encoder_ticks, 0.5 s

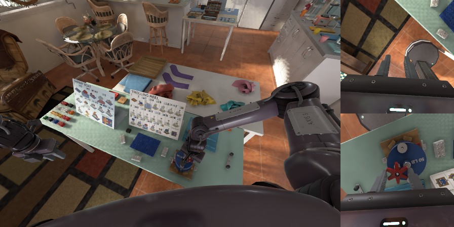R joints 81 39 -123 115 -56 -22 -154, 324 -150 169, 0 0 -100, 70 72 0, 47. L joints 96 90 -104 108 -82 -3 -69, 370 451 322, 0 0 -100, 4 -100 0, 31. Torso joints 931. Base. Camera 129 -9 854, 60 -9 -79, -15 -99 0
2966,2487,650,3355,1406,1792,293,47,3135,3067,864,3280,1121,2015,1262,31,931,0,0,2048

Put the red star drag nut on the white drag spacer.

2958,2484,646,3346,1414,1788,287,41,3134,3067,864,3280,1120,2015,1263,31,931,0,0,2048
